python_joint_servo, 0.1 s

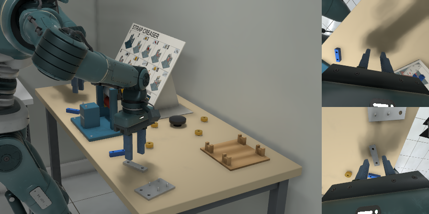R joints 92 100 -124 134 -113 69 105, 238 -384 47, -1 -1 -100, -92 -39 1, 38. L joints 82 59 -114 137 -116 73 -148, 275 206 49, -1 0 -100, 77 64 -1, 30. Torso joints 433. Base. Camera -207 -1340 576, 45 82 -35, 88 -48 1
right.servo_j([1.608, 1.751, -2.158, 2.331, -1.978, 1.200, 1.837])
right.gripper.move(0.038)
left.servo_j([1.430, 1.032, -1.989, 2.385, -2.023, 1.265, -2.584])
left.gripper.move(0.030)
torso.move(0.433)
base.move(0.000, 0.000, 0.000)

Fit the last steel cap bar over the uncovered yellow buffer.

right.servo_j([1.571, 1.702, -2.204, 2.290, -2.021, 1.113, 1.869])
